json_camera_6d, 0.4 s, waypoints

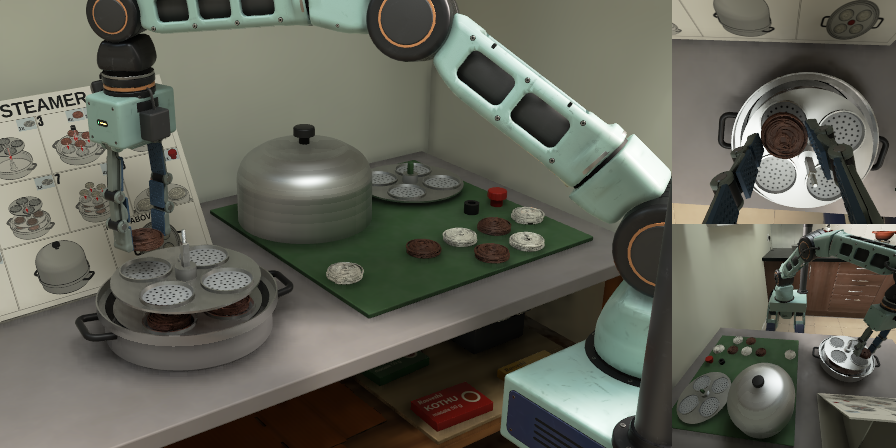R -253 3 1234, 0 92 39, 59 -32 74, 53. Base. Camera 636, 0 -92 -40
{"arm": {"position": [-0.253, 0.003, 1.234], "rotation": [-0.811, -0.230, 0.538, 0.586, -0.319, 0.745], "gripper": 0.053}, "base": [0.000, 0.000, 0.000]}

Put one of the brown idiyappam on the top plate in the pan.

{"arm": {"position": [-0.252, 0.029, 1.245], "rotation": [-0.811, -0.232, 0.538, 0.586, -0.318, 0.745], "gripper": 0.051}, "base": [0.000, 0.000, 0.000]}
